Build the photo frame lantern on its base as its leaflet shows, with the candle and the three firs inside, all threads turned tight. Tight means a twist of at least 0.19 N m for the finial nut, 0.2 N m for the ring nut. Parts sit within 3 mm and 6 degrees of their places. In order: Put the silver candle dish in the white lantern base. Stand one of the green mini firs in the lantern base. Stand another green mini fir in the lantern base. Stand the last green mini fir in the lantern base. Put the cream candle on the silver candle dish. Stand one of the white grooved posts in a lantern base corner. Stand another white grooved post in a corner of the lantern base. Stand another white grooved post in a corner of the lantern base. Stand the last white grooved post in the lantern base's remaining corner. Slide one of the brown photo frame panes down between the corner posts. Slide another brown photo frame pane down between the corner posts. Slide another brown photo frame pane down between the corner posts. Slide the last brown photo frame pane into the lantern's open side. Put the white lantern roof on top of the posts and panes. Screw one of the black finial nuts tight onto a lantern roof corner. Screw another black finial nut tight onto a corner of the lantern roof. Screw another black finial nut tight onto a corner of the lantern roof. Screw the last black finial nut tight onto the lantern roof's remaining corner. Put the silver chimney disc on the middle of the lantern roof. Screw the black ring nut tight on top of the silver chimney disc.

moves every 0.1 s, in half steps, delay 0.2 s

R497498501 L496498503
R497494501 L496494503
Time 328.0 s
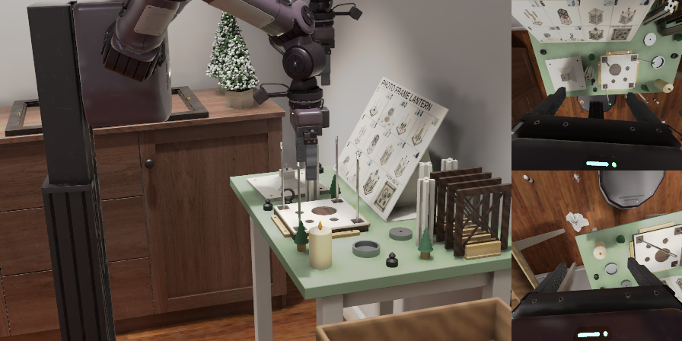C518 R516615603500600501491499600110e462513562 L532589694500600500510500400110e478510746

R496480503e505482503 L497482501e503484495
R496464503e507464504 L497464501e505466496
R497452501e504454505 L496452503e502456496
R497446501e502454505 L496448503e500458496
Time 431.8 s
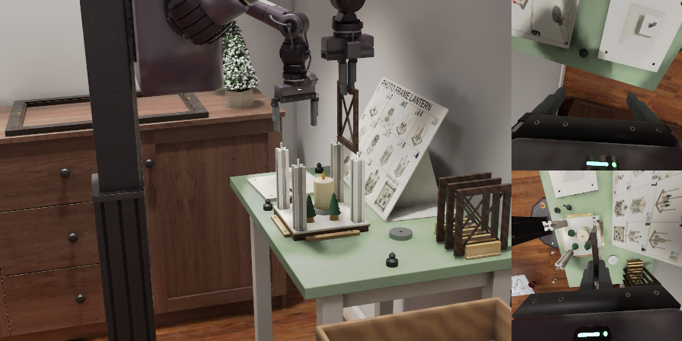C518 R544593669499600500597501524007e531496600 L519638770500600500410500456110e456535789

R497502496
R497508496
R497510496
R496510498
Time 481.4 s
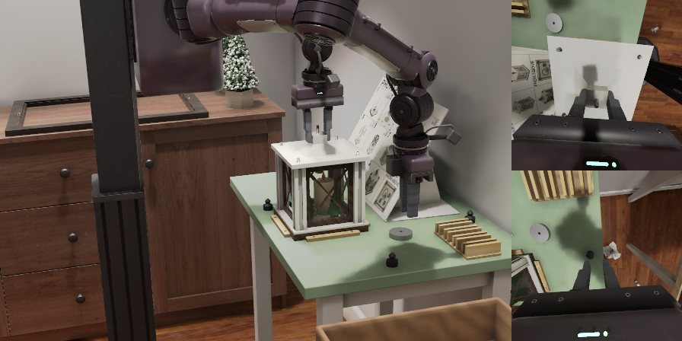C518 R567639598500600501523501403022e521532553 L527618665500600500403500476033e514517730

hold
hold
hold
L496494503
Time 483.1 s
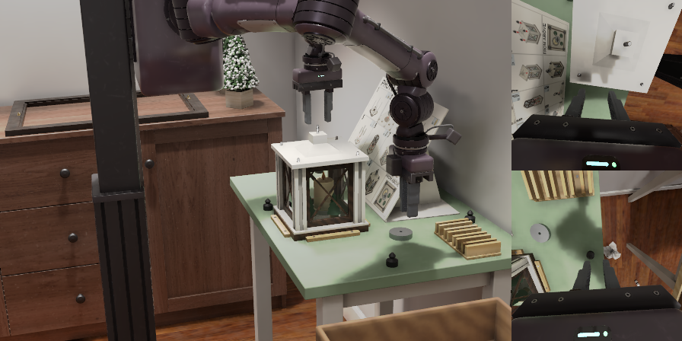C518 R567639599500600501523501403022e521532553 L529615693500600500406500467040e502515757

L506542596500474500500
L506544596500474500500e463522544
L505544593501472498500
L506544591501474498500
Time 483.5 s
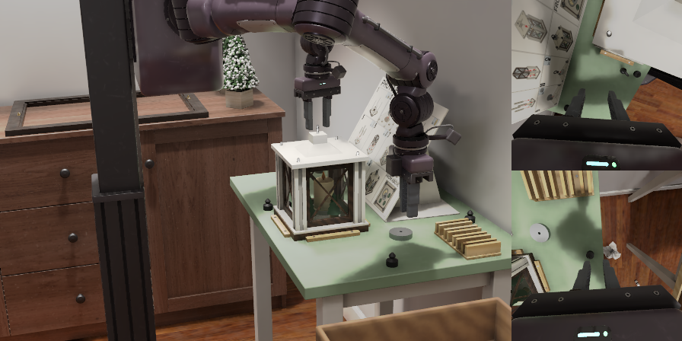C518 R567639599500600501523501403022e521532553 L531625714499600500415499448040e493521769

L505546589500476500500e461546540
L505548589500478500500e461562536
L504552590502482501500
L505554589501488498500
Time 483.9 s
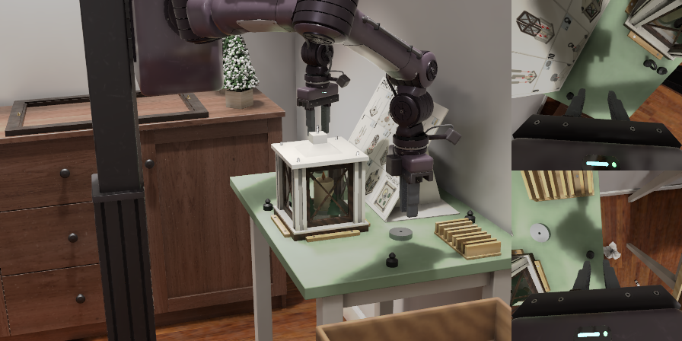C518 R567639598500600501523501403022e521532553 L532635734500600500426499432040e483530778

L506554582501492498500
Re506500505 L506560575e490540506
L504562565
L501550541
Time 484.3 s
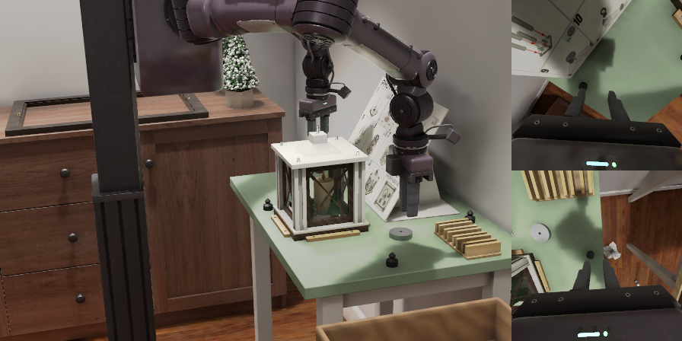C518 R567639599500600501523501403022e521532553 L534648753499600500432500426040e479538781

L501534516
L498518504
hold
hold
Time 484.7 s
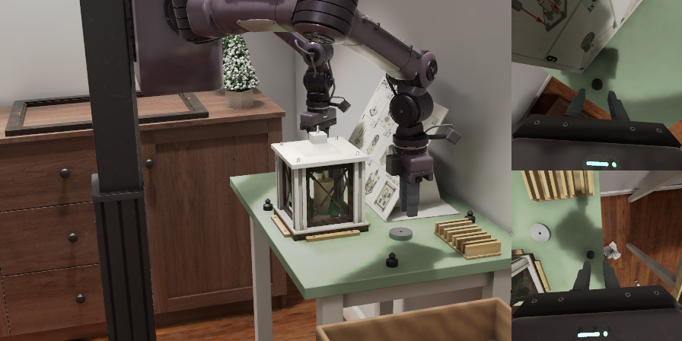C518 R567639599500600501523501403022e521532553 L534658761499600500432500426040e479542781

hold
hold
hold
L499498497
hold
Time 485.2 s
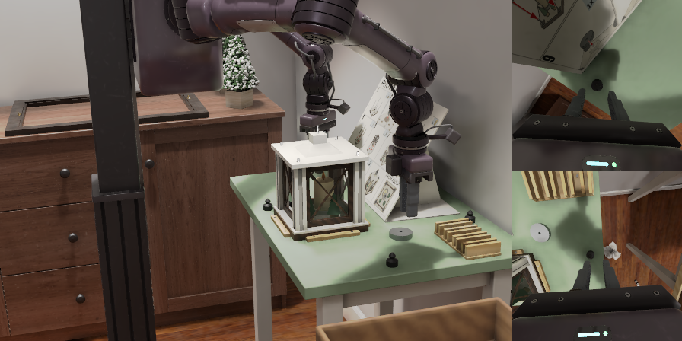C518 R567639599500600501523501403022e521532553 L534658761500600500432500426040e479542781

L499498497
hold
hold
hold
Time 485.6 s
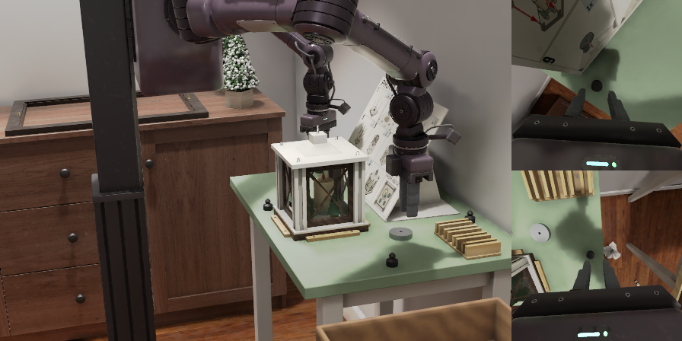C518 R567639599500600501523501403022e521532553 L535658761500600500432500426040e480542781

L498508499
L498520499
L498532499
L498540499
L498534499498500499500
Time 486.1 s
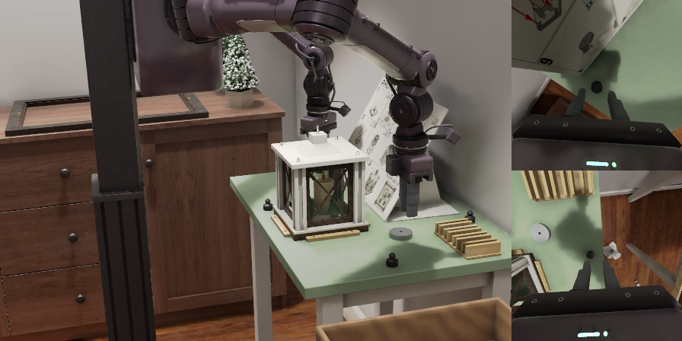C518 R567639599500600501523501403022e521532553 L535661761500600500432500426040e481545780

L497522501
L498510499
hold
hold
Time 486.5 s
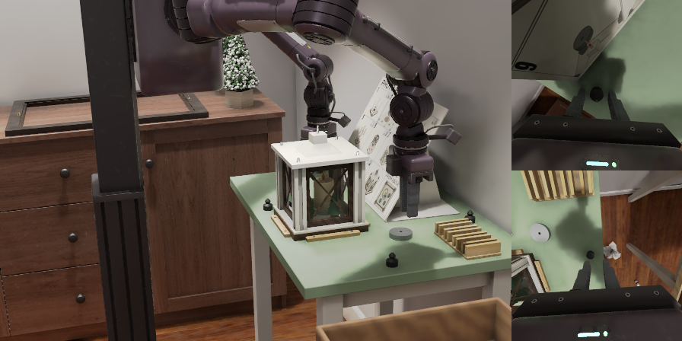C518 R567639599500600501523501403022e521532553 L535668761500600499432499426040e482548778

L497498501500500500460
hold
hold
hold
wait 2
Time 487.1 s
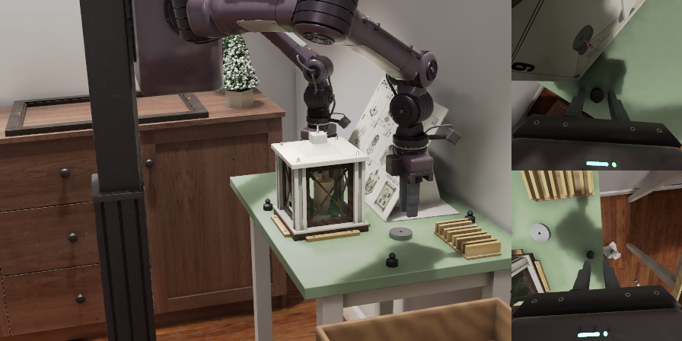C518 R567639599500600501523501403022e521532553 L535668761500600499432499426033e482548778

hold
hold
L498482499
L497462496e497478505
L492438480e490466511
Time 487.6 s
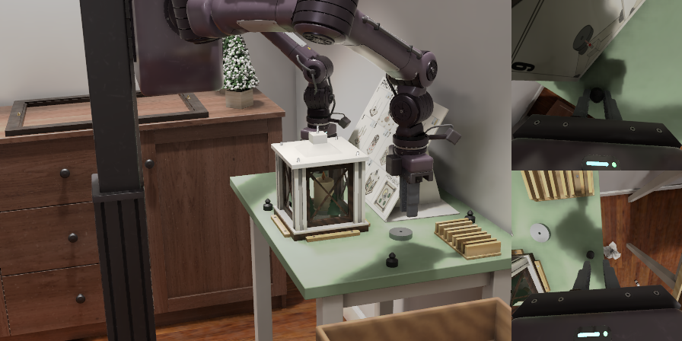C518 R567639599500600501523501403022e521532553 L535668761500600499432499426024e482547779

L482424461e487464511
L477420440
L473428427
L470434419
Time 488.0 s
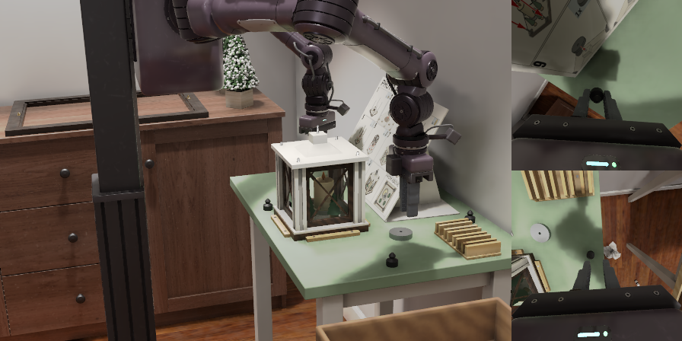C518 R567639599500600501523501403022e521531553 L533654755500600500433500426024e478539782

L468440415
L467444413
Re504498505 L466444410e533480481
Re504508502 L466448410e538480475
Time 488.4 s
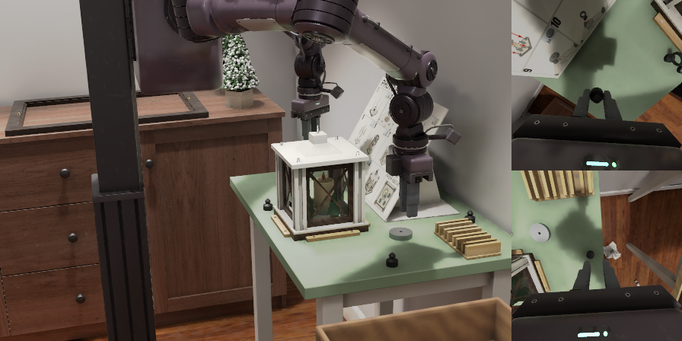C518 R567639599500600501523501403022e521532553 L526640736500600500432500426024e479536781

L466450410e546482468
L465452407e552482462
L465452407e558464449
L465454407e560458441
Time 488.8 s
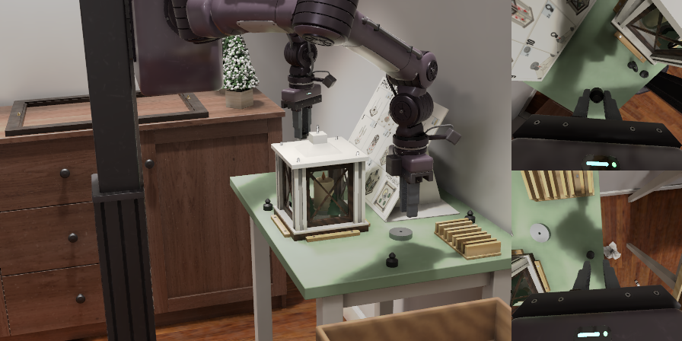C518 R567639599500600501523501403022e521532553 L519628716500600500432500426024e489531775

L464456406e560450430
L464458406e555452421
L464460409e547448414
L468466420e537458422
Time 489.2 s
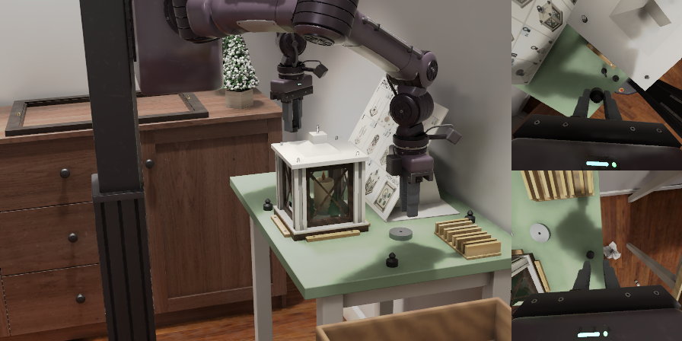C518 R567639599500600501523501403022e521532553 L512618695500600500432500426024e502520760

L473474436
L484490462
L493504487
L496508498
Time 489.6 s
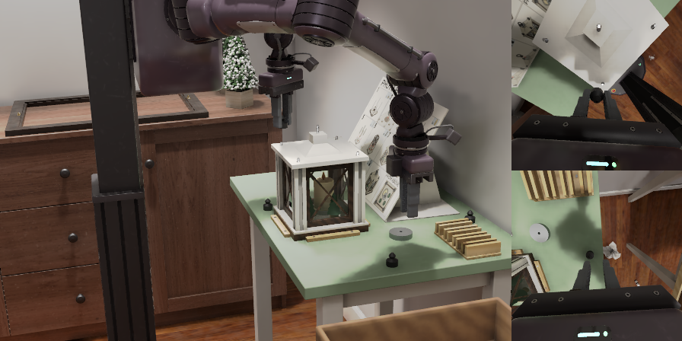C518 R567639598500600501523501403022e521532553 L506612678500600500432500426024e508514746

hold
hold
hold
L499504502
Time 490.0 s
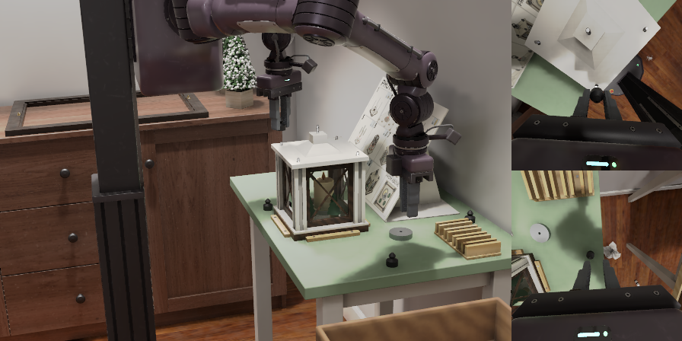C518 R567639599500600501523501403022e521532553 L506613678500600499433499426024e509515745

L498510504
L498514504
L499516502501498498500
L497518501
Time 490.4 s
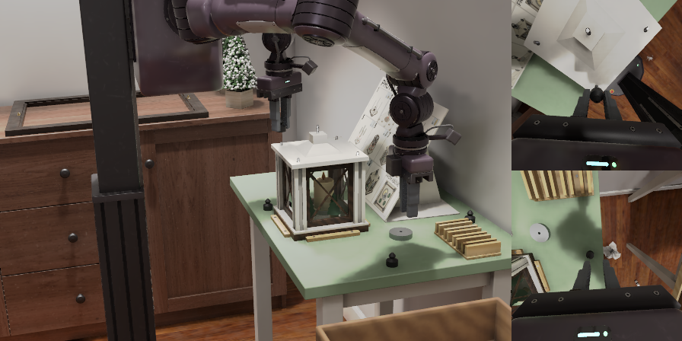C518 R567639598500600501523501403022e521532553 L506615678500600500432500426024e509517745

L497518501
L496516503
L496516503
L497514501
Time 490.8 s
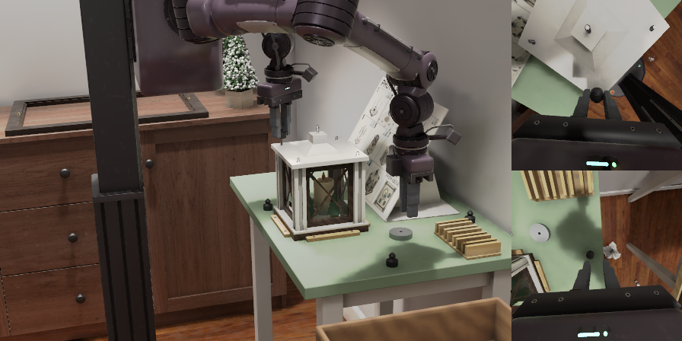C518 R567639598500600501523501403022e521532553 L506619677500600500433500426024e511519744

L497512501
hold
L497502501500500500500
hold
